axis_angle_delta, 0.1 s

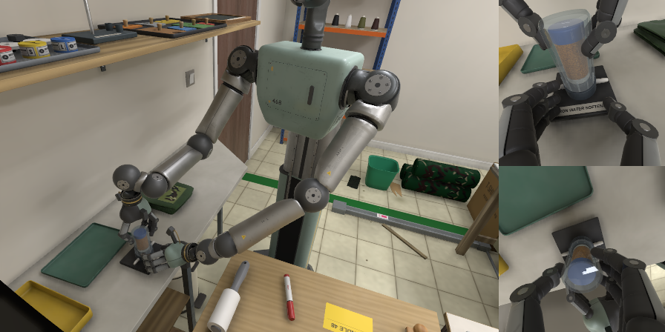R 590 -273 113, 0 0 -100, -100 -1 0, 50, tips 0 -34 145, 23 22 146, 0 33 146, -23 26 146. L 576 -223 35, 22 -85 -47, -97 -14 -21, 66, tips 0 42 145, 23 -41 146, 0 -41 146, -23 -41 146. Base. Camera 937 374 827, -70 -46 -54, -58 82 6

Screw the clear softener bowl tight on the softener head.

right position: 0.1 -0.2 0.0; rotation: 0.01 0.01 -1.00 9.5; gripper: 3.4; thumb: 0.0 1.6 -0.4; index: 0.0 -0.7 -0.2; middle: 0.0 -0.8 -0.1; ring: 0.0 -0.8 -0.2
left position: 0.0 0.0 -0.2; rotation: 0.50 0.84 0.23 0.4; gripper: 6.7; thumb: 0.0 0.0 0.0; index: 0.0 0.0 0.0; middle: 0.0 0.0 0.0; ring: 0.0 0.0 0.1
base: 0.0 0.0 0.0
